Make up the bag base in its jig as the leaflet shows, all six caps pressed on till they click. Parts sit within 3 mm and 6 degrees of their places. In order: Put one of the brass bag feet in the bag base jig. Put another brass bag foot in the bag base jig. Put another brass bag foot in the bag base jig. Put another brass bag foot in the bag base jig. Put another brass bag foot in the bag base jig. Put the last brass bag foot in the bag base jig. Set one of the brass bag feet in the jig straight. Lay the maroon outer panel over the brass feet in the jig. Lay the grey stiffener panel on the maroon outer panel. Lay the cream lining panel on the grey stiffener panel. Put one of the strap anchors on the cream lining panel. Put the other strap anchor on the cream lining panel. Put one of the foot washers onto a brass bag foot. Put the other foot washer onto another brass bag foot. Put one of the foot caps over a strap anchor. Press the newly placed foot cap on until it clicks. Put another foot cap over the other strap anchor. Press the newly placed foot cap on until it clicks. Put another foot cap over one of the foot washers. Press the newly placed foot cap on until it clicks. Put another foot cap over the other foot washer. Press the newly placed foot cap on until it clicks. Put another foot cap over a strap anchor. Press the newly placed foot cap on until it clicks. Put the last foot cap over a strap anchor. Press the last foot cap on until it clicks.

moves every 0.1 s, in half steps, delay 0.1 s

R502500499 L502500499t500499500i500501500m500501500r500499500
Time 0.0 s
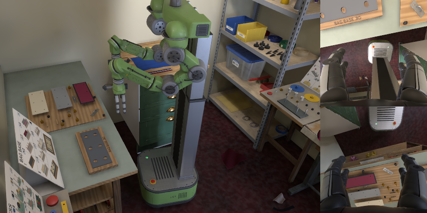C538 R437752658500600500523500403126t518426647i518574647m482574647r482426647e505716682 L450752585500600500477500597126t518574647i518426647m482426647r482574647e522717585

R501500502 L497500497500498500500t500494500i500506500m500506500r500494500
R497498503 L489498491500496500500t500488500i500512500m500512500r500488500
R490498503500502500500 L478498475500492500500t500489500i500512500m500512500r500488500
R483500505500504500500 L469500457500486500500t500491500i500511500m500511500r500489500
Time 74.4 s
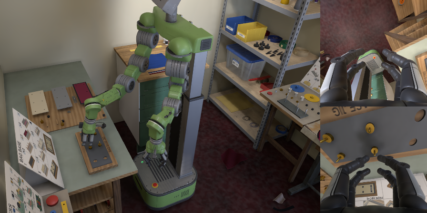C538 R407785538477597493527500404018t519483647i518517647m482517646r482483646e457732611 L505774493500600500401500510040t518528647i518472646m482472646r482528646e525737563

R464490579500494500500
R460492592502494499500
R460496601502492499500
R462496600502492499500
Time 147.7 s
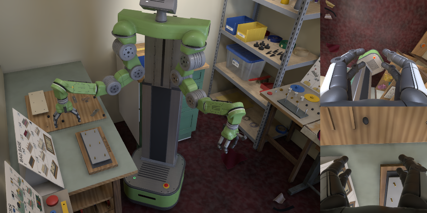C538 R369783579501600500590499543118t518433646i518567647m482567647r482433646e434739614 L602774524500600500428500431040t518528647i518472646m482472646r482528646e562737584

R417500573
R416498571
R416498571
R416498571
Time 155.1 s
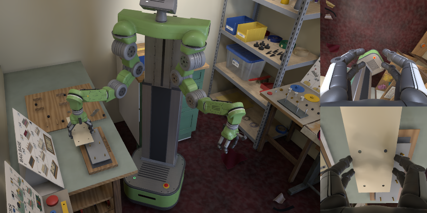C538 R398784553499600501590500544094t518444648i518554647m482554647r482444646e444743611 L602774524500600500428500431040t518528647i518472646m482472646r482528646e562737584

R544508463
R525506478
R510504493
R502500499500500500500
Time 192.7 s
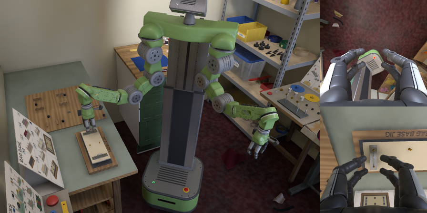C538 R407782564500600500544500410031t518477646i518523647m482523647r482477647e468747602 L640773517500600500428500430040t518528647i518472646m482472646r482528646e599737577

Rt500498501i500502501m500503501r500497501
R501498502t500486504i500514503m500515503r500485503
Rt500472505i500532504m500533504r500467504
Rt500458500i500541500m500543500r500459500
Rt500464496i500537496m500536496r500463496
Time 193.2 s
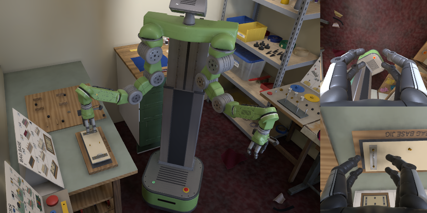C538 R407782564500600500544500410073t518456652i518544651m482545651r482455651e468746602 L640773517500600500428500430040t518528647i518472646m482472646r482528646e599737577

Rm500521495
Rt500491497
Rr500497499
hold
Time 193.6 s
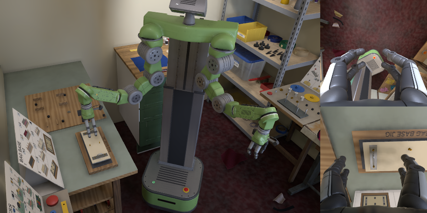C538 R407782564500600500544500410126t518426647i518573647m482573647r482426647e468747602 L640773517500600500428500430040t518528647i518472646m482472646r482528646e599737577

hold
R498498509500496500500
R497496518500492500500t500504500i500497500m500497500r500503500
R492496531500486500500t500510500i500491500m500491500r500509500
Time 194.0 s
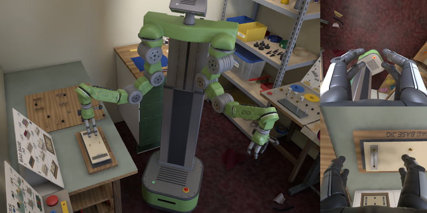C538 R406782565500600500546500411126t518426646i518574646m482573647r482426647e468746602 L640774516500600500428500430040t518528647i518472646m482472646r482528646e599737577

R487496543498478501500t500513500i500488500m500488500r500512500
R483494557499472502500t500511500i500488500m500489500r500511500
R481496566501468502500t500507500i500489500m500489500r500511500
R481496566501464502500t500505500i500488500m500489500r500511500
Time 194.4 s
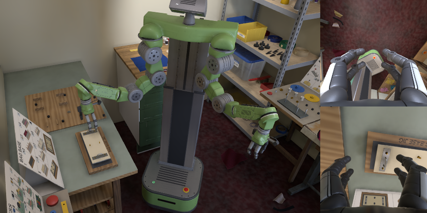C538 R404781575499600499560499420103t518440647i518560647m482560647r482440647e469745606 L640773517500600500428500430040t518528647i518472646m482472646r482528646e599737577

R481498566500464500500t500505500i500488500m500489500r500511500
R481498566500464500500t500506500i500488499m500489499r500511500
R479498566501464502500t500507500i500488493m500488494r500511495
R482500568501466502500t500508500i500488488m500488490r500511491
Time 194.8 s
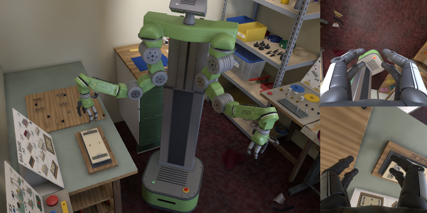C538 R399780588500600498579499439082t518447647i518545646m482546646r482453647e469743610 L640774516500600500428500430040t518528647i518472646m482472646r482528646e599737577

R484500567500466500500t500509499i500488486m500487486r500512485
R482498568499464502500t500509495i500489490m500489489r500511488
R481498566499464502500t500509491i500490495m500490494r500511493
R484498567501464502500t500509488i500491499m500491498r500510498
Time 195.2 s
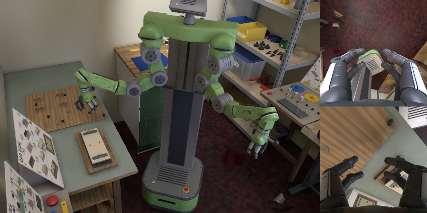C538 R395781602499600497592500462054t518459644i518529631m482530632r482469632e469741613 L640773517500600500428500430040t518528647i518472646m482472646r482528646e599737577

R484500569500464500500t500511489i500495500m500494500r500506500
R482500569500464500500t500510493i500496500m500495500r500505500
R481500572501466502500t500508497
R481500574501466502500t500508499
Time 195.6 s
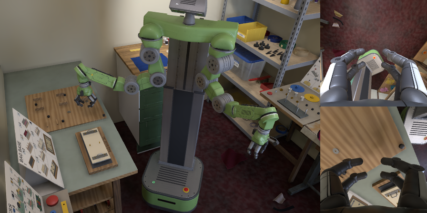C538 R392781617500600496599499487034t518472631i518522631m482522631r482477631e466739617 L640773517500600500428500430040t518528647i518472646m482472646r482528646e599737577

R484502575500464500500t500503499i500498499m500498499r500502499
R482506576500464500500t500503499i500495498m500495498r500505498
R481512580500464500500t500502500i500499500m500500499r500501500
R480520583498464501500t500502499i500498499m500498499r500503499
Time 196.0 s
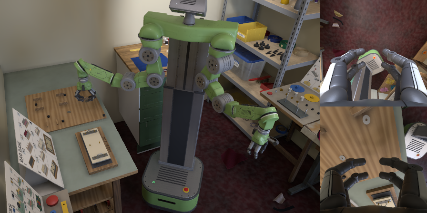C538 R388782633501600495599499513026t518477630i518519630m482519630r482481630e462736622 L640773517500600500428500430040t518528647i518472646m482472646r482528646e599737577

R480528585499466502500t500501500i500502501m500502501r500498501
R483536573501472502500
R490540559501478502500i500502501m500502501
R493536535501486502500
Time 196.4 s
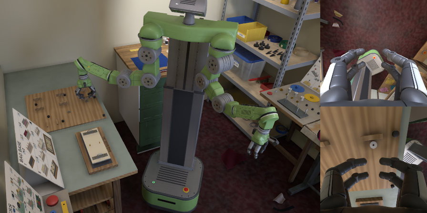C538 R384788649503600494593499536025t518479630i518520630m482520630r482480631e455735628 L639773517500600500428500430040t518528647i518472646m482472646r482528646e599737577

R498526515
R501512504
hold
hold
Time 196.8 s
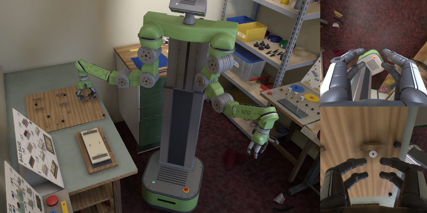C538 R383793652502600495592500540026t518479630i518521631m482521631r482479631e454736630 L639773517500600500428500430040t518528647i518472646m482472646r482528646e599737577

hold
hold
R500510500
R499522498
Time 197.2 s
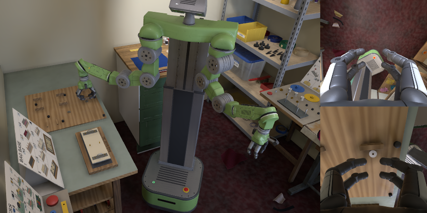C538 R383793652502600495592500540026t518479630i518521631m482521631r482479631e454736630 L640773517500600500428500430040t518528647i518472646m482472646r482528646e599737577

R501530498
R501532498
R502532499
R502526501
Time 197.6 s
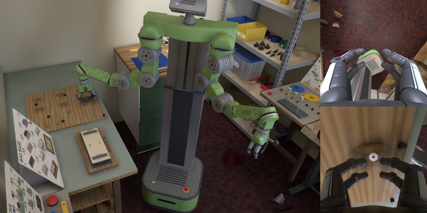C538 R383800652502600495592500540026t518479630i518521631m482521631r482479631e454739630 L639773517500600500428500430040t518528647i518472646m482472646r482528646e599737577

R502516501
R502508501502500501500
R500502500
hold
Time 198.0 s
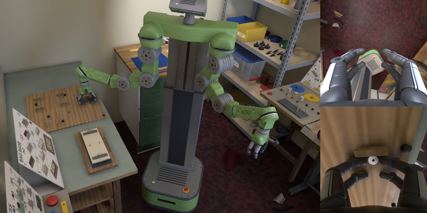C538 R383803652502600496592500540026t518479630i518520630m482521631r482479631e455740630 L640773517500600500428500430040t518528647i518472646m482472646r482528646e599737577

hold
Rt500504500i500498500m500497500r500503500
Rt500506500i500495500m500495500r500505500
Rr500505500
Rt500503500i500496500m500495500r500505500
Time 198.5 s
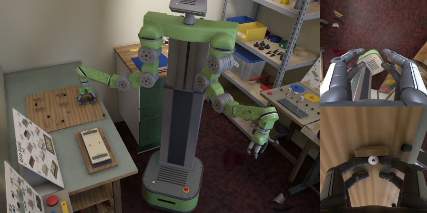C538 R383803652502600496592500540021t518482630i518519630m482519631r482481631e455740630 L640773517500600500428500430040t518528647i518472646m482472646r482528646e599737577

Rt500502501i500496501m500495500r500505500
Rt500497500i500501500m500495500r500505500
Rt500497500i500501500m500495500r500505500
Rm500495500r500505500
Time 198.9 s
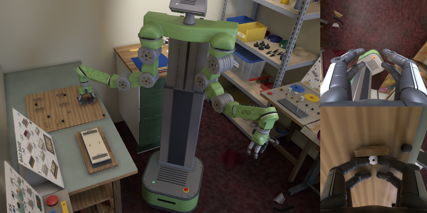C538 R383803652502600496592500540016t518484631i518516631m482513631r482487631e455740630 L640773517500600500428500430040t518528647i518472646m482472646r482528646e599737577

Rm500495500r500505500
Rm500495500r500505500
Rt500502500i500499500m500499499r500501499
Rt500504500i500496499m500497498r500503498
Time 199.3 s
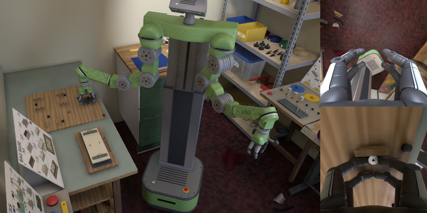C538 R383803652502600496592500540018t518482630i518516630m482507631r482493631e455740630 L640773517500600500428500430040t518528647i518472646m482472646r482528646e599737577

Rt500505499r500503497
Ri500496499m500497498
Rr500503499
Rm500497499r500503499
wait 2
R502498501
R502494501
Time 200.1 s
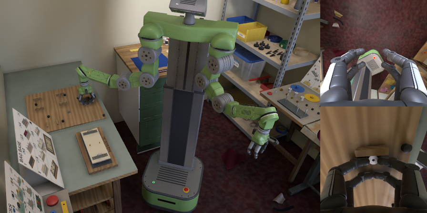C538 R383803652502600496592500540015t518485630i518515630m482506630r482494630e455740630 L640773517500600500428500430040t518528647i518472646m482472646r482528646e599737577

R501488502
R501482502
R502478499
R501474498
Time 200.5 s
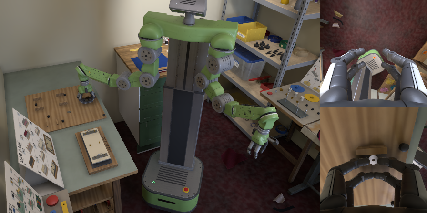C538 R383801652502600496592500540014t518485630i518515631m482506630r482494630e455740630 L639773517500600500428500430040t518528647i518472646m482472646r482528646e599737577

R502462493
R505450482
R512446453499502498500
R521452426499504498500
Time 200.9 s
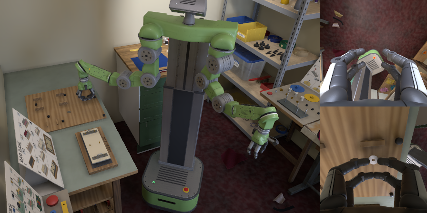C538 R384792649502600496592500540014t518485630i518515631m482506630r482494630e456737629 L639773517500600500428500430040t518528647i518472646m482472646r482528646e599737577

R524462410500506500500
R527472403498508501500
R528482399498508499500
R527490397498508499500
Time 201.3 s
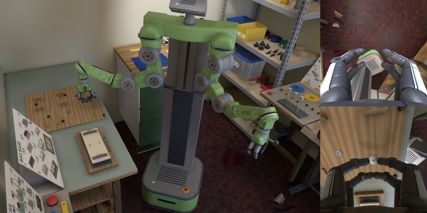C538 R389785630501600496594501535014t518485630i518515631m482506630r482494630e462737622 L640773517500600500428500430040t518528647i518472646m482472646r482528646e599737577

R525494397499508498500
R527498397499508498500
R527498397498508499500
R527498397498508499500
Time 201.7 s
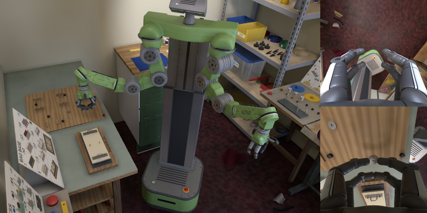C538 R394784608501600496596500530014t518485630i518515631m482506630r482494630e467738616 L640773517500600500428500430040t518528647i518472646m482472646r482528646e599737577

R528496399498508499500
R526498399498508499500
R526496399498508501500
R526496399498508501500
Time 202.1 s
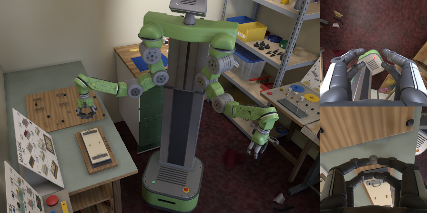C538 R399783586501600496597500524014t518485630i518515631m482506630r482494630e470740611 L640773517500600500428500430040t518528647i518472646m482472646r482528646e599737577

R528496399498508501500
R526496399498508499500
R526496399498508499500
R526496399498508501500
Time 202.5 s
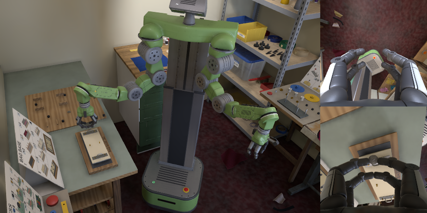C538 R405782564501600496598500518014t518485630i518515631m482506630r482494630e469741604 L640774516500600500428500430040t518528647i518472646m482472646r482528646e599737577

R528496401498508501500
R527496403498508499500
R522496415498506499500
R518496431498504501500
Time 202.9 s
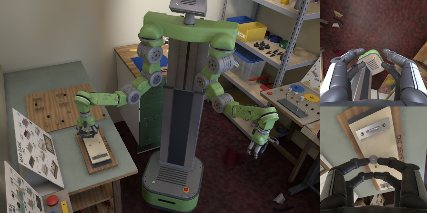C538 R410782542501600496599500512014t518485630i518515631m482506630r482494630e466741595 L640774516500600500428500430040t518528647i518472646m482472646r482528646e599737577

R513496451
R508498471498502501500
R503498489
hold
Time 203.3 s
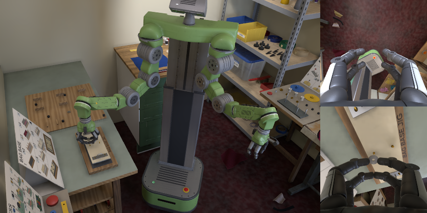C538 R412782533501600496599500510014t518485630i518515631m482506630r482494630e464741588 L640774516500600500428500430040t518528647i518472646m482472646r482528646e599737577

hold
hold
R503508503
R503518503498500501500
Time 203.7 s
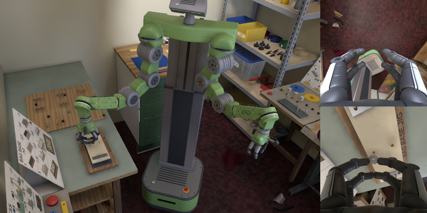C538 R412782533501600495599500510014t518485630i518515631m482506630r482494630e464741588 L640773517500600500428500430040t518528647i518472646m482472646r482528646e599737577

R502526501
R501528502
R501526502
R501522502
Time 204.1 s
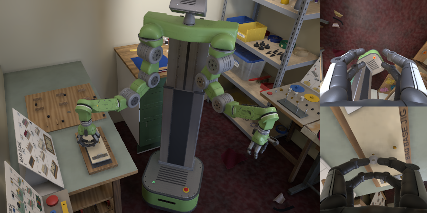C538 R413788533500600495599500510014t518485630i518515631m482506630r482494630e465743589 L640773517500600500428500430040t518528647i518472646m482472646r482528646e599737577

R501518502
R501514502
R501514502
R501512502
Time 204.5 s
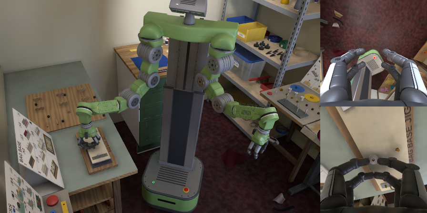C538 R413792533500600495599500510014t518485630i518515631m482506630r482494630e465745590 L640773516500600500428500430040t518528647i518472646m482472646r482528646e599737577

R501510502
R501506502t500502500m500498499r500502499
Rt500501500i500499500m500499500r500501500
Rt500499500i500501500m500501500r500499500
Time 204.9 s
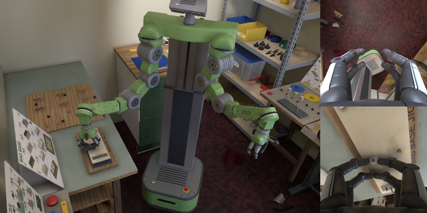C538 R412793533500600494599500510014t518485631i518515631m482507630r482493631e465746590 L640774517500600500428500430040t518528647i518472646m482472646r482528646e599737577

Rt500498500i500502500
Rt500497500i500503500m500502500r500498500
Rt500497500i500503500m500503500r500497500
Rt500494500i500506500m500508500r500492500
Rt500494500i500506500m500512500r500488500
Rt500496500i500505500
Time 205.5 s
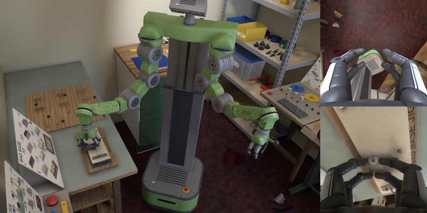C538 R413794533500600494599500510022t518481630i518519631m482511630r482490631e466746590 L640773516500600500428500430040t518528647i518472646m482472646r482528646e599737577

Rt500499500
Rt500502500
hold
Rt500502500
hold
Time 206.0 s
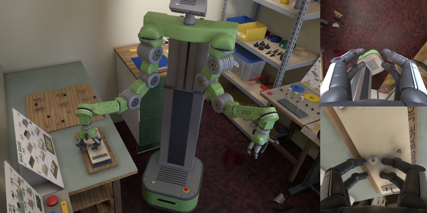C538 R413794533500600494599500510029t518479630i518524630m482521631r482480631e466746590 L640774516500600500428500430040t518528647i518472646m482472646r482528646e599737577

hold
R501490502t500499500i500501500m500501500r500499500
R499478504
R492468517
R482466532i500497500
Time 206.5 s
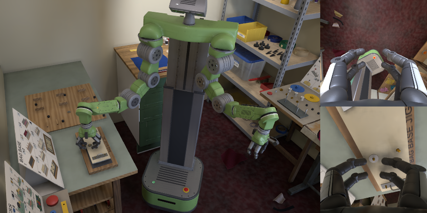C538 R412791533500600494599500510030t518478631i518524630m482521631r482479631e465746590 L640774516500600500428500430040t518528647i518472646m482472646r482528646e599737577

R466470555t500501500
R453478576i500497500
R446484588
R443490591502502499500
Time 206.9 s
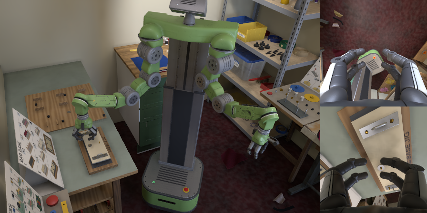C538 R404785546500600494599500510026t518479631i518522630m482521631r482479631e464743594 L640774517500600500428500430040t518528647i518472646m482472646r482528646e599737577

R443494591
R443496591
R445498592
R445498592500502500500
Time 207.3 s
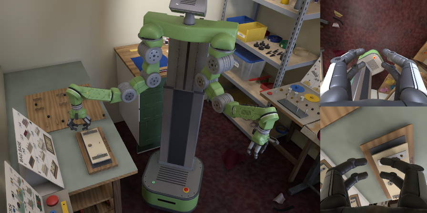C538 R392784565501600494600500509026t518479631i518521630m482521631r482479631e459742600 L640773517500600500428500430040t518528647i518472646m482472646r482528646e599737577

R443498591
R443498591
R443498591
R444500590502502501500
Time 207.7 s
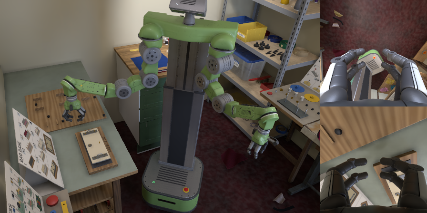C538 R380784584501600494600499508026t518479631i518521630m482521631r482479631e453739606 L640773517500600500428500430040t518528647i518472646m482472646r482528646e599737577

R445504592
R445508592
R446512590
R447516586501502502500
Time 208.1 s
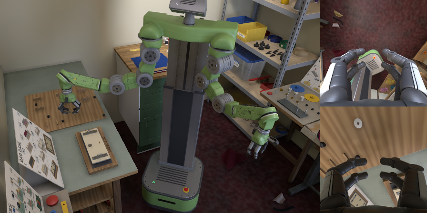C538 R368786604502600495600499508026t518479631i518521630m482521631r482479631e444736612 L639773517500600500428500430040t518528647i518472646m482472646r482528646e599737577

R455524575
R464528558
R479526535
R492520517
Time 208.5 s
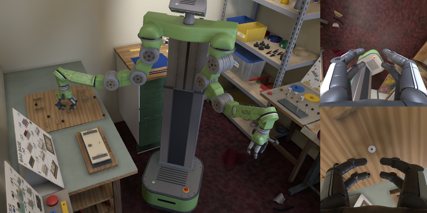C538 R359791618502600494600499507026t518479631i518521630m482521631r482479631e436733618 L639773517500600500428500430040t518528647i518472646m482472646r482528646e599737577

R499510504
R502502501
hold
hold
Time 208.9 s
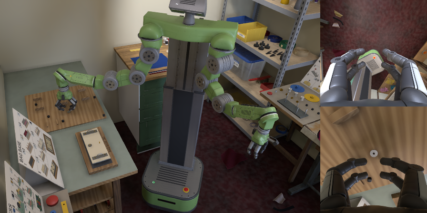C538 R358793619501600495600499507026t518479631i518521630m482521631r482479631e435734619 L639773517500600500428500430040t518528647i518472646m482472646r482528646e599737577

R502508501
R502520501501500502500
R504530499
R504532499
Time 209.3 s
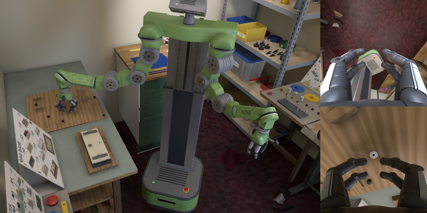C538 R358796619500600495600500507026t518479631i518521630m482521631r482479631e435735619 L639773517500600500428500430040t518528647i518472646m482472646r482528646e599737577

R502530501
R501524502
R501516502
R502508501
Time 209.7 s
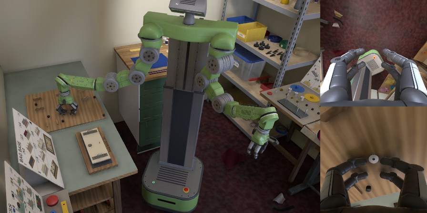C538 R359803619500600495600500507026t518479631i518521630m482521631r482479631e435737619 L639773517500600500428500430040t518528647i518472646m482472646r482528646e599737577

R502502501
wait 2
Rt500502500i500498501m500497500r500503500
Rt500504500i500496501m500495500r500505500
Rm500495500r500505500
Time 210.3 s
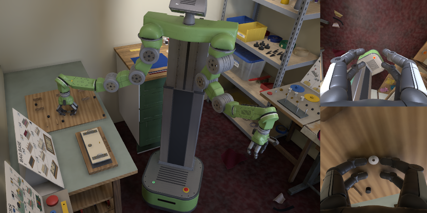C538 R359803619500600495600500507025t518480630i518521630m482521631r482479631e435737619 L639773517500600500428500430040t518528647i518472646m482472646r482528646e599737577

Rt500503500i500495500m500495500r500505500
Rt500503500i500495500m500495500r500505500
Ri500495500m500495500r500505500
Rt500498500i500501500m500495500r500505500
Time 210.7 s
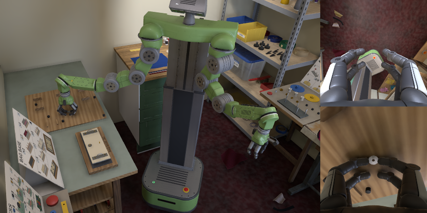C538 R359803619500600495600500507016t518484630i518516630m482515631r482485631e436737619 L640773517500600500428500430040t518528647i518472646m482472646r482528646e599737577

Rm500495500r500505500
Rm500495500r500505500
Rm500495500r500505500
Rm500495500r500505500
